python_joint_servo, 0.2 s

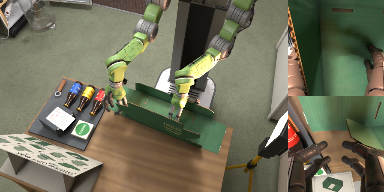R joints 5 7 37 63 147 109 59, 622 -237 825, 31 0 -95, 14 99 5, 28, tips 19 -24 144, 18 20 143, -18 20 143, -18 -20 143. L joints -21 2 28 75 45 -128 -117, 492 44 770, 6 0 -100, 100 -7 6, 126, tips 19 74 147, 18 -73 147, -18 -74 147, -18 74 146. Torso joints 682. Base. Camera 1184 131 1910, -52 -20 -83, -35 94 -1
right.servo_j([0.087, 0.129, 0.648, 1.098, 2.561, 1.902, 1.025])
right.gripper.move(0.028)
right.move_thumb(0.019, -0.024, 0.144)
right.move_index(0.018, 0.020, 0.143)
right.move_middle(-0.018, 0.020, 0.143)
right.move_ring(-0.018, -0.020, 0.143)
left.servo_j([-0.367, 0.037, 0.493, 1.312, 0.785, -2.243, -2.041])
left.gripper.move(0.126)
left.move_thumb(0.019, 0.074, 0.147)
left.move_index(0.018, -0.073, 0.147)
left.move_middle(-0.018, -0.074, 0.147)
left.move_ring(-0.018, 0.074, 0.146)
torso.move(0.682)
base.move(0.000, 0.000, 0.000)

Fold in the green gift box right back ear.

right.servo_j([0.052, 0.077, 0.706, 1.115, 2.516, 2.047, 0.977])
right.gripper.move(0.042)
right.move_thumb(0.019, -0.033, 0.146)
right.move_index(0.018, 0.034, 0.147)
right.move_middle(-0.018, 0.033, 0.146)
right.move_ring(-0.018, -0.033, 0.147)
left.servo_j([-0.361, 0.073, 0.475, 1.251, 0.810, -2.259, -2.042])
left.gripper.move(0.117)
left.move_thumb(0.018, 0.069, 0.149)
left.move_index(0.018, -0.073, 0.146)
left.move_middle(-0.018, -0.074, 0.146)
left.move_ring(-0.018, 0.067, 0.150)
